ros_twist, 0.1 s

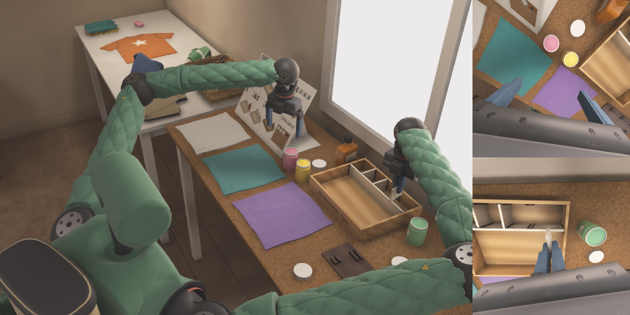R 847 -323 132, -1 -1 -100, -20 -98 1, 5. L 797 82 230, 0 0 -100, 0 -100 0, 110. Base. Camera -282 -662 1057, 60 54 -59, 65 -76 -4

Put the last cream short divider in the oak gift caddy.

right_twist: {linear: {x: 0.139, y: 0.079, z: -0.020}, angular: {x: -0.01, y: -0.01, z: -0.65}}
right_gripper: {position: 0.000}
left_twist: {linear: {x: 0.000, y: 0.000, z: 0.000}, angular: {x: 0.00, y: 0.00, z: 0.00}}
left_gripper: {position: 0.110}
cmd_vel: {linear: {x: 0.000, y: 0.000}, angular: {z: 0.00}}
